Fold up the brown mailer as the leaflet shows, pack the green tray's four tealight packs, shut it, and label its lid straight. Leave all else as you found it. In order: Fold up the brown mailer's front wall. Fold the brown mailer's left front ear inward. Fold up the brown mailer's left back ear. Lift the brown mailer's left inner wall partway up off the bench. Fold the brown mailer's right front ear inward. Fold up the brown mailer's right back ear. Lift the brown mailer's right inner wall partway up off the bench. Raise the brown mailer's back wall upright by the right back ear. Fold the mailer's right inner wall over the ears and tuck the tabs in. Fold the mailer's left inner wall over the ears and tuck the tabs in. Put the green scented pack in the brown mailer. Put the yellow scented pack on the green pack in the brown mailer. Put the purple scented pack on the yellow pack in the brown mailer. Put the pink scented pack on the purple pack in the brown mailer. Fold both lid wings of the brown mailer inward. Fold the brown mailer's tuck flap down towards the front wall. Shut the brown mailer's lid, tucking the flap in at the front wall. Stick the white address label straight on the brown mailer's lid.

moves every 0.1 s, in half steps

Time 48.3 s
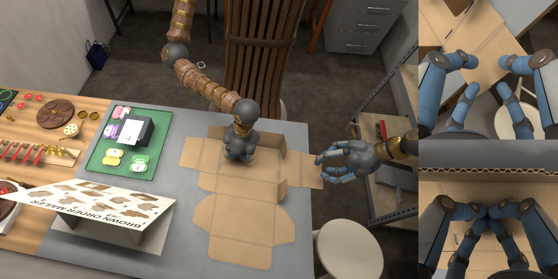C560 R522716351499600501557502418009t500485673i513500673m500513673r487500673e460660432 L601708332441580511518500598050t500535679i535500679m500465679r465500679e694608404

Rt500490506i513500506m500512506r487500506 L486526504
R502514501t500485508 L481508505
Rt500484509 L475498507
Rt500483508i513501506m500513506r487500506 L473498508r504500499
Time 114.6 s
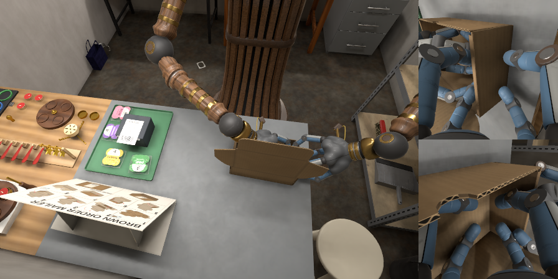C560 R564712340573565482529446421050t500465673i532496677m497534678r466502674e446652432 L577705338428568516563552558068t500546679i541505676m495459675r456496678e687618402

Rt500460504i533505500m503529500r452494500 Li508499502m502492503
Rt500463505i530506500m505526500r457492501 Li507498503m503492503r500502501
Rt500464506i526507500m506521500r460490502 Li507498504m504493504
Rt500480507i504509501m505499500r482493505 Li507497504
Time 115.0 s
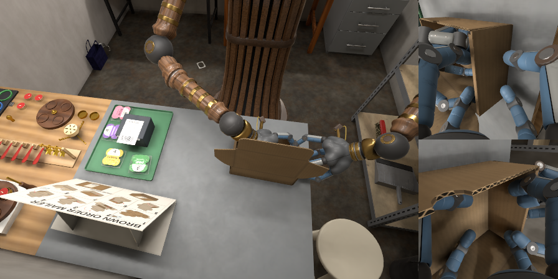C560 R564711340573566481530445422084t500455672i560493676m496559677r450504672e446652431 L577705337428567516562553558074t500545679i546501678m500452678r455499679e687618402

Rt500498505i478507498m504478497r506495503 L491504504
Rt500511500i460507490m504460489r524495496 Lm501499502
Rt500518496i450505481m503452481r537494488 Li505501502
Rt500511497i467504486m503469487r529492490 Lm497497502
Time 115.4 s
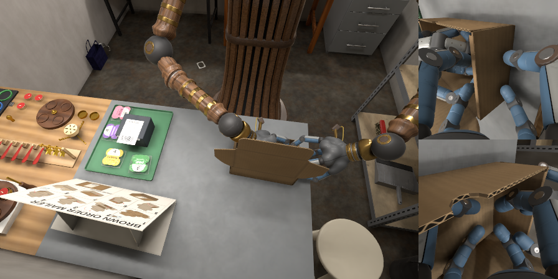C560 R563713340572567482530446421039t500470669i530496670m497529670r471507669e445652432 L575706338428568517563552558070t500545679i544496678m505456679r455499679e686619402

Rt500497503i493504499m503495499r505493501 Li507505503
R502504505t500486508i518501511m501518511r485496510 Li500502501m498500500
R489478507502498501500t500479510i526501513m500526513r475497513 Li499501500m499502499
R470448508502498508500t500478509i524501509m501523509r473498511 Li498500500
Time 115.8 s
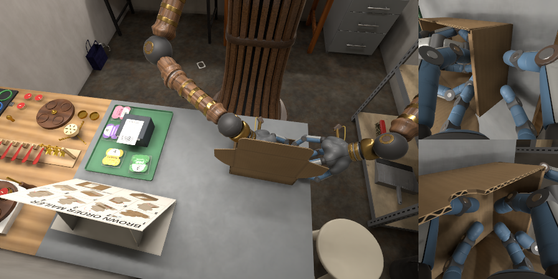C560 R561711341572568484531448421051t500462675i532498673m499533674r468501674e445652432 L577706337428568516563552558072t500545679i546501680m500454680r455499679e687618402

R454428508503498515500t500484505i518502505m502517505r481499506 Li499500500m499501499
R446424511506498522500t500493503i514501505m501512504r488500504e452436466 L495498504i499500499
R442428513508498527500t500492502i513500503m500512503r488500502e456422457 L504470500i499499499e507478492
R441432515508498534500 L514436496501498498500i499499499e517458494
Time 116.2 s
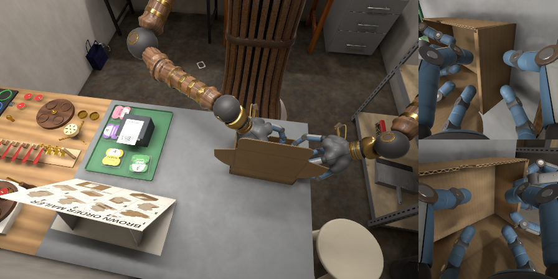C560 R549696343558580487540457419081t500449679i550500679m500550679r451500679e435639426 L577702337429568516563552558071t500545679i545500679m499455679r455499679e688616402

R437434517509498537500 L520418497499500497500m501500500e523450497
R433440517509500537500m500503500 L521420500495506497500e519450495
R419456521508500534500 L521440500491516495500e507458488
R406474527507498532500 L519464499488526493500e493470480
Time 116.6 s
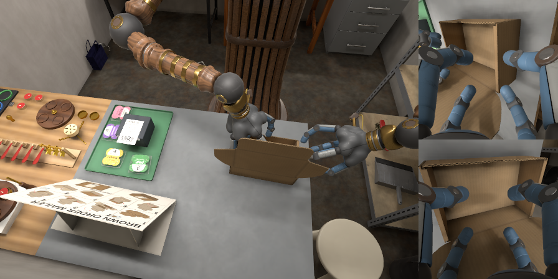C560 R533686347535593492550474417088t500447679i554500679m500554679r447500679e428622419 L582687337432572518569552551071t500545679i545500679m500455679r455499679e693604401

R398492530507500529500 L515480502484530491500e485474473
R397504531508500527500 L517486503484532488500
R396510533509500526500 L519486504484532488500
R396510533507500525500e467468518 L518484505485532489500
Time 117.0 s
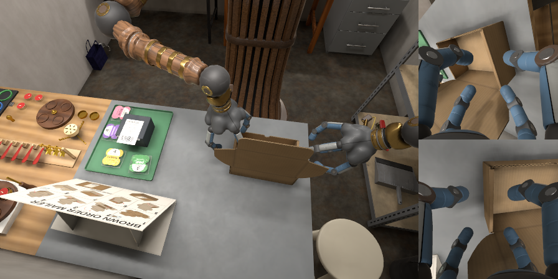C560 R510687354517598496553487416088t500446679i554500679m500554679r447500679e419614422 L587684337443579524582551526071t500545679i545500679m500455679r455499679e691598397

R395510528505504524500e465468521 L519484506485530489500
R394510521504510521500e466472524 L519486504484530488500
R395510512505516516500e467482530 L519486504484532488500
R392508503505522512500e470488533 L517484503485532489500
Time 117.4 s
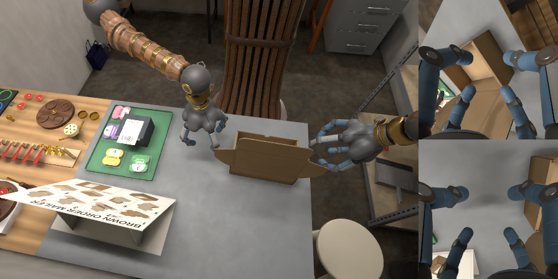C560 R487690357504600498546497411088t500446679i554500679m500554679r447500679e410608429 L592681338456586526589546499071t500545679i545500679m500455679r455499679e690590394

R394506493502530508500e471492534 L519484504485530489500
R398506486500534504500e477498533 L518486505484530488500
R404504483498536503500e481502530 L519486506484532488500
R411504479497536501500e485504526 L519484506485532489500
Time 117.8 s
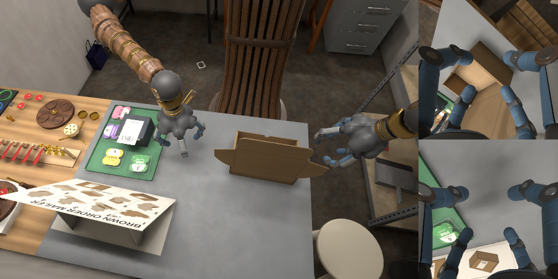C560 R465691353500600498522498402088t500446679i554500679m500554679r447500679e404607438 L596678338470592524589536472071t500545679i545500679m500455679r455499679e689583392

R413504479497536501500 L519484506485530489500
R415504480497536501500 L519486504484530488500
R415504480497536501500 L519486504484532488500e492468491
R414502477497536501500 L519486506485532489500e495464493
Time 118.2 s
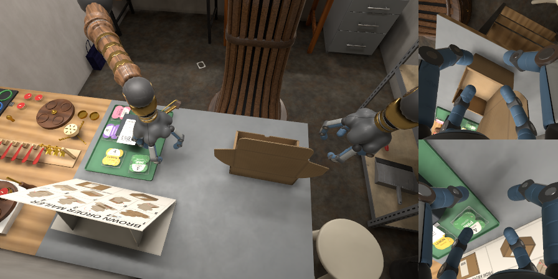C560 R446692348500600496494496400088t500446679i554500679m500554679r447500679e401608444 L601675338482597518582524448071t500545679i545500679m500455679r455499679e689576391

R414502477497536501500e495502509 L519486506484530491500
R415504480496536500500e496500507 L521486507484530491500
R416502478496536500500 L522484506484530488500
R418504479497536501500 L521486507484530488500
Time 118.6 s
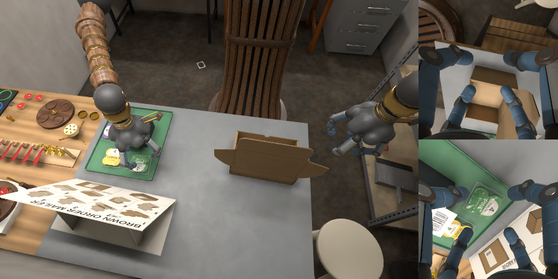C560 R429693343500600495470495405088t500446679i554500679m500554679r447500679e400609446 L605673339492599510570513430071t500545679i545500679m500455679r455499679e690568392

R443502486497524501500 L519486506484530488500
L520486505485530489500
L514490503491520492500
L507496504497508498500
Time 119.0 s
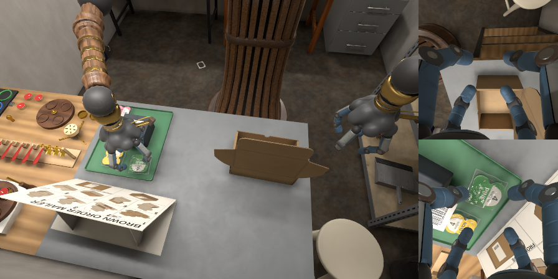C560 R422693341499600494460494409088t500446679i554500679m500554679r447500679e400609447 L609670339500600500554500416071t500545679i545500679m500455679r455499679e691563393

hold
hold
hold
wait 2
L502500504
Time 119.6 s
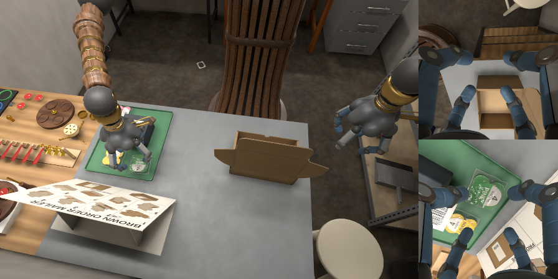C560 R422693341499600494460494409088t500446679i554500679m500554679r447500679e400609447 L609671339500600500554500416071t500545679i545500679m500455679r455499679e691563394

hold
hold
hold
R502532501
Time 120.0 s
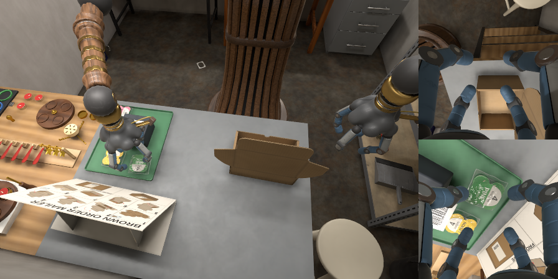C560 R422694341499600494460494409088t500446679i554500679m500554679r447500679e400609447 L610671340500600500554500416071t500545679i545500679m500455679r455499679e691563394

R503566502502500501500e520528486
R505578503e522532485
R503570502500500500500e520532489
R501556503e518526489
